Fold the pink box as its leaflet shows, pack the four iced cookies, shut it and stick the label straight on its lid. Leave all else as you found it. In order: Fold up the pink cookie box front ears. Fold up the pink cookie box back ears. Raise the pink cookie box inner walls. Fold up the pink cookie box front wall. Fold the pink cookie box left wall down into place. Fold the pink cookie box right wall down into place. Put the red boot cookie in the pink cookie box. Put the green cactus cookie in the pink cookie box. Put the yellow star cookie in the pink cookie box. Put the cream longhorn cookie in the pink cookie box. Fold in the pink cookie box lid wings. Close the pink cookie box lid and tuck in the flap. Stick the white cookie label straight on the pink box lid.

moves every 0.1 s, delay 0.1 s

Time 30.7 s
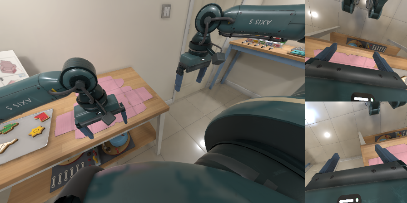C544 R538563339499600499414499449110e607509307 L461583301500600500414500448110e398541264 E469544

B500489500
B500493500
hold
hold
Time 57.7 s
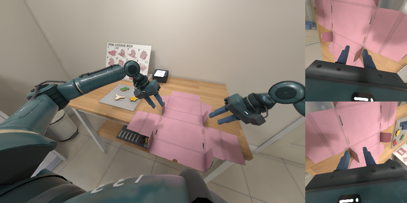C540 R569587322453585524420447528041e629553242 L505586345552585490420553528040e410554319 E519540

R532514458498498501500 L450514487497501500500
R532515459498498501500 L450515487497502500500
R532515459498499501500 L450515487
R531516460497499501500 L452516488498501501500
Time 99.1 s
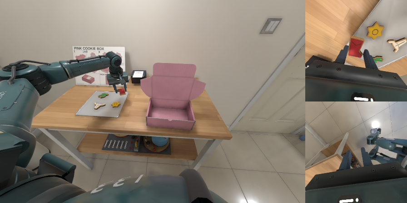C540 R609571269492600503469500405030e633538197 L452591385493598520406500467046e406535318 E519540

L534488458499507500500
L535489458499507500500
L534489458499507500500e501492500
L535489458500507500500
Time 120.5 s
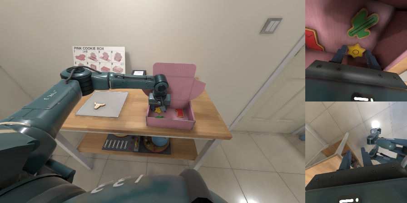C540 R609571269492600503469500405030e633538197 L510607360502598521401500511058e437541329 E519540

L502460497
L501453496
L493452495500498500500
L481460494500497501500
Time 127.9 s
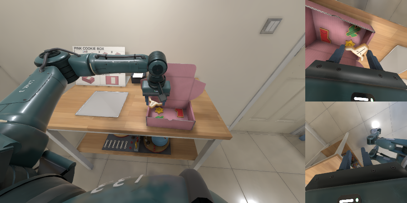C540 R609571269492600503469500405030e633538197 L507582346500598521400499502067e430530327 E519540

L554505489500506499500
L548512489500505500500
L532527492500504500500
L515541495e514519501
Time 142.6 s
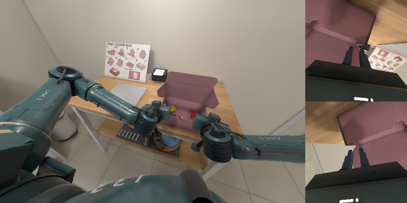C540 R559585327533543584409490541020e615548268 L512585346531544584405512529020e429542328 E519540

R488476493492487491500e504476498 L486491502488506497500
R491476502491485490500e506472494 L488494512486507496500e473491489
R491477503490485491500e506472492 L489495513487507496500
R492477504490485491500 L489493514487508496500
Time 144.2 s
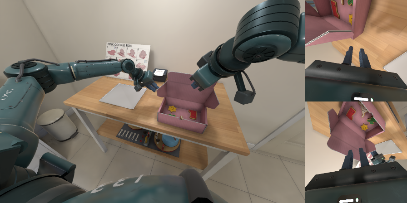C540 R538546331498577564421538452020e610511266 L508583379566573518427558536020e411535321 E519540

R485481513491485491500 L523513527487507496500
R486488514491484490500 L527515514487506496500
R488493516491484490500 L531518502487506496500
R488498518491485490500 L535520491487506496500e549515506
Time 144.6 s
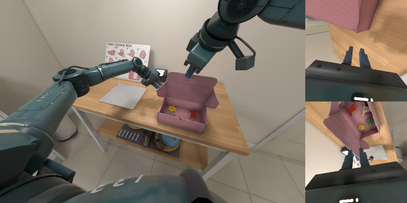C540 R532539336496585552440540431020e601507272 L518589388571570497434569530020e432544328 E519540

R489502519491485491500 L537521484488506496500
R491504518491485491500 L537520481488506497500
R492504517492486491500 L536520481488506497500
R494502511494491494500 L525513486492504498500
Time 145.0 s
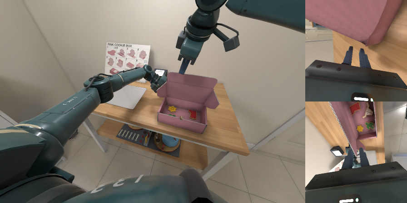C540 R527540345499593538465535413020e587507280 L535598380574563476441578522020e459553329 E519540

L510506494
hold
R500500500501500500500
hold
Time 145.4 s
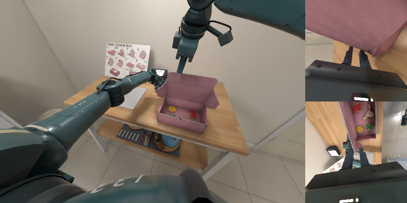C540 R526540346500593536468534411020e585507281 L538600379574562473442579521020e463554328 E519540

hold
hold
L499500501
hold
hold
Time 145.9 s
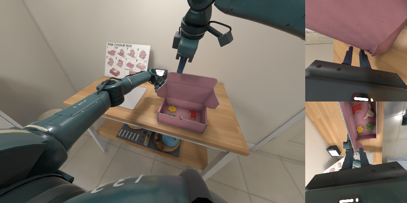C540 R527540346500593536468534412020e585507281 L537600379574562474442579521020e463554328 E519540

hold
R521497493501507502510e519498489 L485491508506502504510
R541495486503514505500e537498479 L470483517513505507500
R552493482504517507500e546501472 L461478521517506509500
R551494482504517507500e543503471 L463478518517506510500
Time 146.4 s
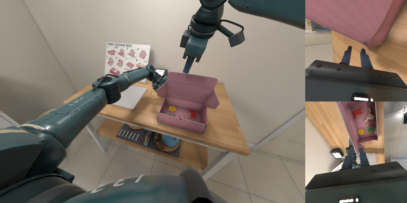C540 R535539344500592538459535416020e593506277 L532596382570567477439574529030e459550329 E519540

R551494482503518507500e540504469 L463476514516505510500
R551494482503518506500 L467472508516505510500
R549497482503518506500 L471469501516505509500e462469498
R545501484503517506500 L474466495516506509500e464466495
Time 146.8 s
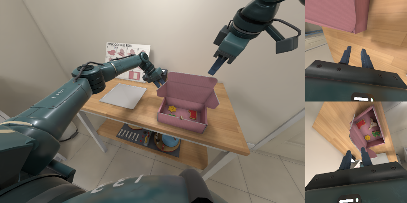C540 R558536336502590544433534433030e613509261 L515585388557582491432552552030e441537330 E519540

R536511488503517507500 L476464490516506510500
R526522493503518507500 L478463487517506510500
R512535498503518506500 L483466484516506509500
R502545502503517506500 L486471481516506509500
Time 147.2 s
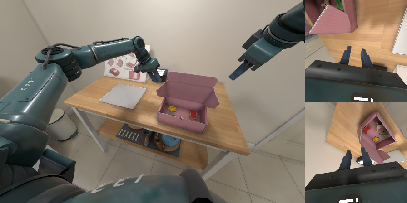C540 R571540332504588547418529451030e620513254 L507571385546588506432532566030e430526327 E519540

R497551504504517506500e505518503 L492478475516505510500
R496549504504516506500e502515505 L497485470516505510500
R496531502502510504500 L503493464516506510500
L507500460516506509500
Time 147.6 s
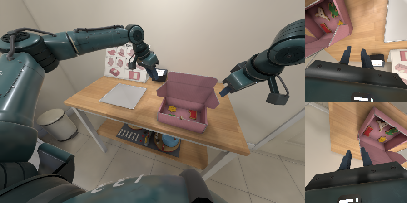C540 R571560332509586550406524475030e622520255 L503561375535591524434506575030e421517322 E519540

R500501500 L509503458515506509500
R500500500500500500500 L509503461514505509500e505483495
L507502474509504506500
hold
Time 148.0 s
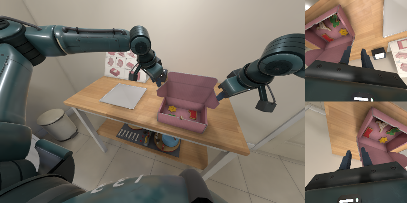C540 R571563333509586550405523478030e622521255 L506562359526587541441480578030e419511319 E519540

L500501500500500500500
hold
hold
hold
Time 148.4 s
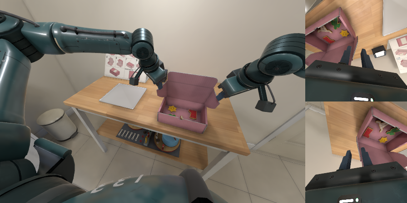C540 R571563333509586550405523478030e622521255 L507562356525586544443476578030e420510319 E519540

L500500500
L500500499
hold
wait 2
R501509505500501500500 L503509505500501501500
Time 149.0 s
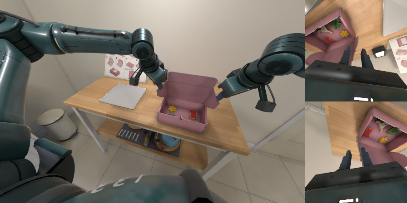C540 R571563333509586550405523478030e622521255 L507562356525586544443476578030e420510319 E519540

R501518509 L506518510500502501500
R501523512499501500500 L507524513499503501500
R501521511 L506522512499503501500
R501513506500501501500 L504513507
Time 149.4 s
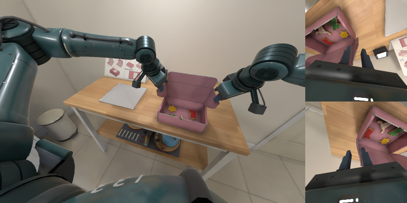C540 R571569336509587549405522479030e621524257 L509568359524587543445476580030e422513321 E519540

hold
R500500500 L500500500
hold
hold
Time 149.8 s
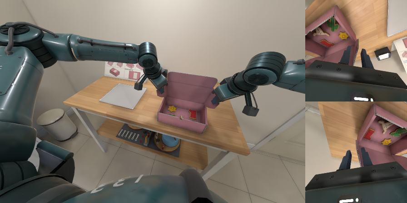C540 R571572337509587549404522480030e621526259 L510571361525587542446476581030e424514322 E519540

hold
R500500500500500500470 L500499500500500500470
hold
hold
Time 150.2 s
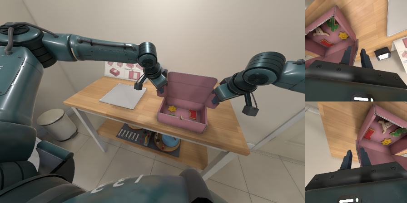C540 R571572337509587549404521480017e621526259 L510571361525587542446476581019e424514322 E519540

hold
hold
hold
hold
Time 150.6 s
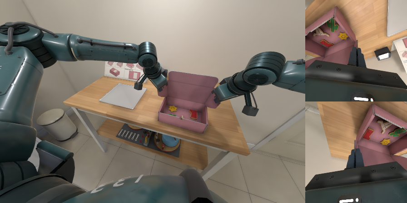C540 R571572337509587549404521479002e621526259 L510571361525587542447476581001e424514322 E519540

R501500500500500499500
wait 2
R500499500500504501500 L501500500499496499500
R498498501499509503500 L503499499497489498500
R497498503498513505500 L504498499495484497500e512494502
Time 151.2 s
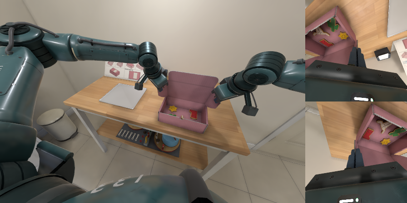C540 R571572337509587548404520482002e621526259 L510571361525587542443478579001e424514322 E519540

R496498503497514506500 L505498499494482496500e513494502
R496498503497514506500 L505498499494482496500e513495502
R496498502497515506500 L505498498494482496500e512497502
R496497503498516506500 L506498499494482496500e512497502
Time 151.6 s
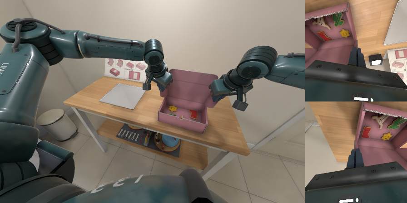C540 R569571339510590543401511500002e619525262 L513571360520590539424488564001e429513323 E519540

R496498503499517506500 L506499499495481496500e512497502
R495498503500518505500 L506499499496481496500e512496501
R495499503501519505500 L505499499497481496500
R495499503501519506500 L505499499497481496500
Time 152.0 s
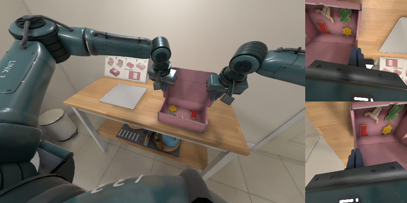C540 R566571340513591539403503524002e615524266 L516570360515591538410497544002e434511324 E519540

R495499503501519506500e493497507 L505499499497481496500
R496502499504516503500e497498503 L503503497501484495500
R497507494511509498500e504500496 L498509493510491494500
R497513489517503495500 L494513489516497493500
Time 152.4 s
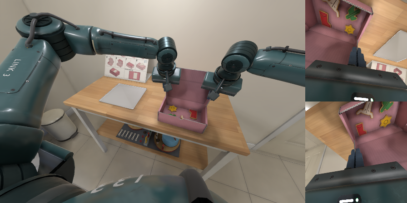C540 R564571340516590539411497545002e612524269 L518570358513590541403504523002e438510324 E519540

R497514487519501494500 L493514488518499493500
R498515487518501493500 L493515489518499493500
R499517488518501493500 L494517490518499493500
R499518490519501493500 L494517491518499493500
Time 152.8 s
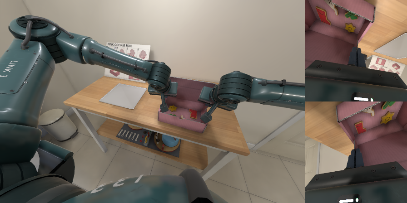C540 R562577336524575562410493543002e615527267 L516576354521575563403507524002e434511324 E519540

R499518491519501493500 L494517492518499493500
R499519492519501493500e496517507 L495517493518499492500e511520507
R500520492519502493500e494518510 L496518494518499492500
R501520493519502493500 L497518495518499492500
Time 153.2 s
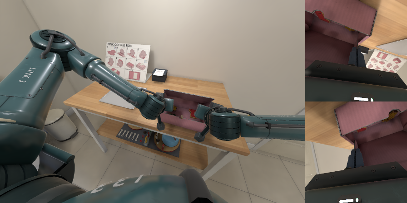C540 R561583332530553579409490541002e615533268 L515583350527553580404510526002e436518326 E519540

R501520495519501493500 L497519496518499492500e513541509
R501517496515501495500 L497516497514499493500e504540507
hold
R502503499 L498501499
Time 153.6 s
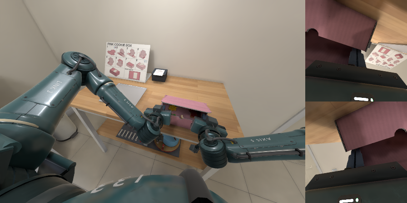C540 R560590331533531589408488538002e611542272 L514590349530531590405512528002e442532330 E519540

hold
hold
R504497502494501502500 L499495503494500502500
R505491504488501504500 L500489505488500505500
R505486505485501505500 L500484506486500506500
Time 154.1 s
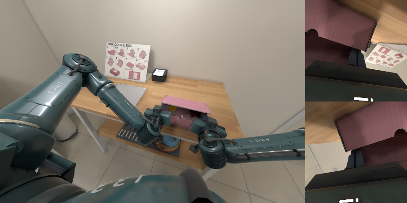C540 R560589331533536587408489539002e613539271 L515589349530537588404511528002e440529329 E519540

R505486505486501505500e509480490 L500485505486500505500
R504491503491501503500e505486494 L499490504491500503500
Re502493498 L499495502
hold
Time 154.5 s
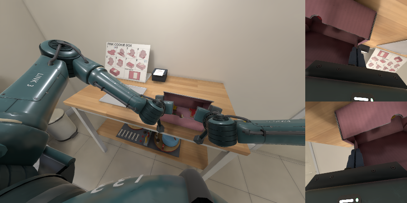C540 R561584333530551580409491540002e615534269 L515584351527552581404509527002e436523328 E519540

hold
hold
R502501500500501501518 L498500500500499499518
hold
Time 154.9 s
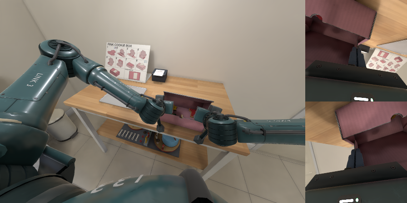C540 R561584333530551580409491540002e615534269 L515584351527552581404509527002e436523328 E519540

hold
hold
R498499497 L499499497
R492488484499498498500 L493490486498501499500e491491496
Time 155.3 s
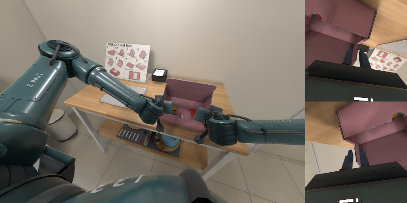C540 R562584333530552580409490541020e615534269 L515584351527552581404509526020e435524328 E519540

R486477473497495497500 L487482478496503499500e480486492
R484473478495490495500 L484484486493504498500e466488489
R486477489493487492500 L485493501489505496500e457496486
R488480498492485491500 L486498510487506495500e454501483
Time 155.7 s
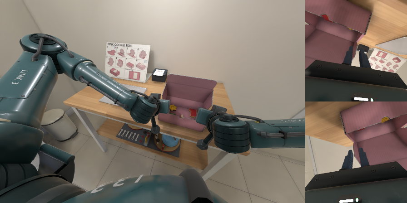C540 R557577325527553580406496534020e615528268 L510578345531555577405513529020e428519325 E519540

R489480499491484491500 L486498512487507495500e456500480
R489480499492484491500 L487497512488507496500e461500480
R489481499492485491500 L488498513488506496500
R488480500492485491500 L489499514487506495500
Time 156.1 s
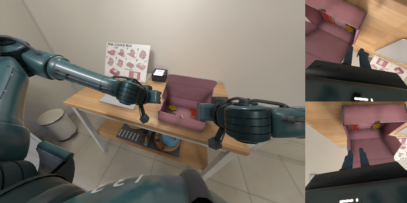C540 R552568324515561578401513509020e616517263 L504577350543567561410526534020e407520315 E519540

R488480500491485492500 L491500516487507495500
R487480501491485492500 L495500520488507495500
R487480502492485491500 L499503523488506496500
R485479505492484491500 L506506530488506496500
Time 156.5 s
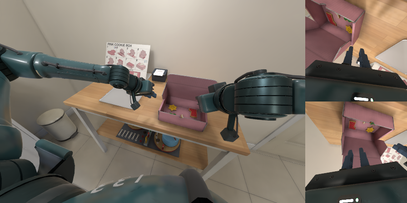C540 R548560324508568573403524489020e615512261 L501577356552572546415538536020e402520312 E519540

R484477507492484491500e489482501 L512509535488506495500
R483477508492484491500 L515510539488507495500
R483477508492485491500 L516510540487507495500
R483478509492485491500 L517510540487507495500
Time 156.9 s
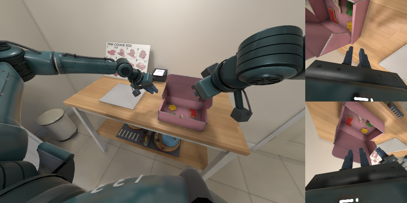C540 R541551326501575566413533464020e611505262 L504580371560575529421549536020e409524317 E519540

R484479509492484491500 L517511539488506495500
R484481510492484491500 L519512533488506495500
R485485512492484491500 L523513524488506495500
R487490514492484491500e489498510 L527516511488506495500e549520512
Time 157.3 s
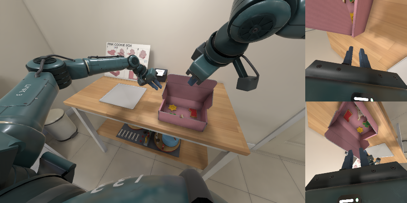C540 R534542330498582557428538442020e604501266 L512585386567574508428561533020e425535326 E519540

R488495516492484491500e479497515 L531518501488506495500
R489500517492485491500 L534518491489506495500
R489503518492485490500 L537520483489506495500
R491505518492486491500 L536520481489505496500
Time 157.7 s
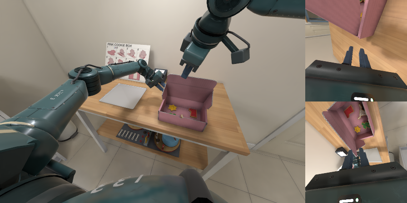C540 R528540337497590544451537421020e592501274 L526593386572568487437573527020e449547330 E519540

R492504517493486492500 L535518482489505496500
R495503512495490495500 L524512488492504497500
L511506494
hold
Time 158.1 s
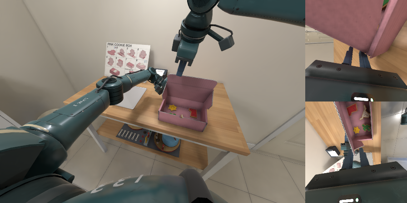C540 R525542343499593536468534412020e586502278 L538599380574561474442579521020e465552327 E519540

R499500499
hold
hold
R505504509501500499480 L499500497500499500480e485504503
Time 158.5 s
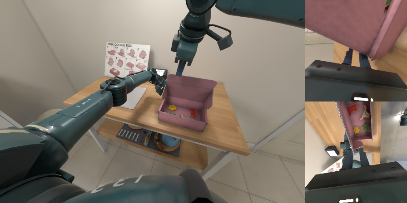C540 R525542343499593536468534411020e586502279 L538600380574561473442579521020e466553327 E519540

R508508517 L497500494
R507510515500499500500 L497500494
R503508508 L498500495
R502507504 L499500496
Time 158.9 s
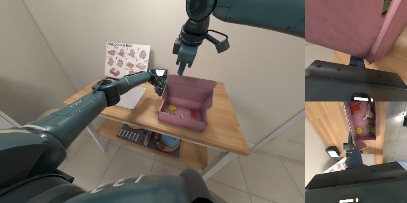C540 R528545348499593536469534411000e586504280 L538600377575561474442579520000e459554328 E519540

R501506504 L499500497
L499500498
hold
R500502500
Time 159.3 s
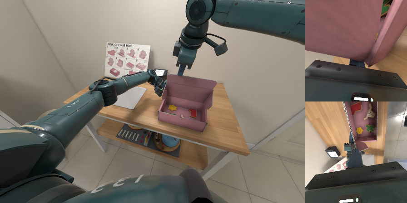C540 R528547349499593536469534411000e586506281 L537600376575561474442579520000e456554329 E519540

hold
hold
R498506493
R495512486
R494517482
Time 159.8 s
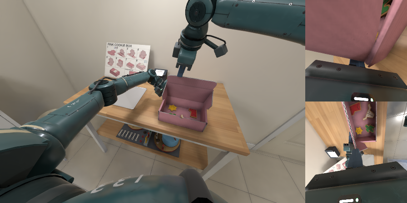C540 R527548347499593537469535411000e586506280 L537600376575561474442579520000e456554329 E519540

R493522483e506502498
R494530485
R496537489
R500542499
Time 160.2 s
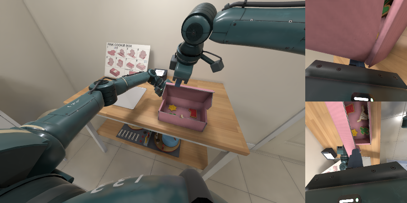C540 R525557341500593537469535412000e589507280 L537600376575561474442579520000e456554329 E519540

R503542507
R503528508
R502512504
hold
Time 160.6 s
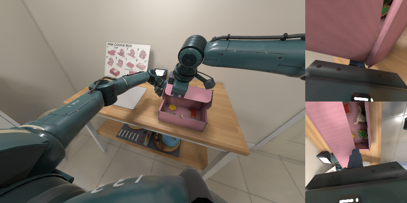C540 R525569342499593537469535411000e590514282 L537600376575561474442579520000e456554329 E519540

R500502500
R499501496499500500540
R492498479499500500540e500491496
R486491463499500500540e502485492
R487475465496500501540e500483492
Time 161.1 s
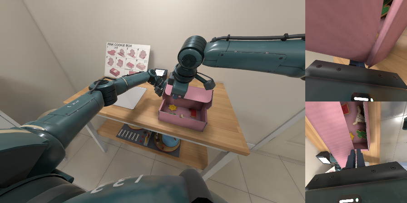C540 R524569339499593536469534411010e590513281 L537600376575561474442579520000e456554329 E519540

R493461481492500503536e498484493
R501456504489500504500
R508461521487500505500
R514477536487500505500
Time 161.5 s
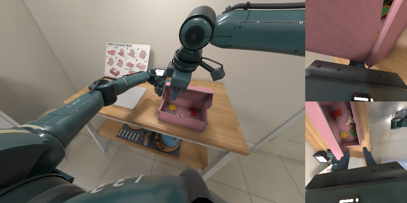C540 R522555331497596528468525409046e590506279 L537599376575561474442579520000e456554329 E519540

R517494544488500504500
R516503545490500503500
R514504540492500503500
R512504531494500502500
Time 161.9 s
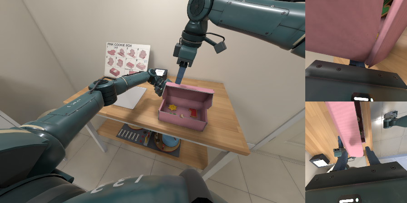C540 R527550347491599510467506406055e580511285 L537599376575561474442579520000e456554329 E519540

R508503519497501501500
hold
hold
hold
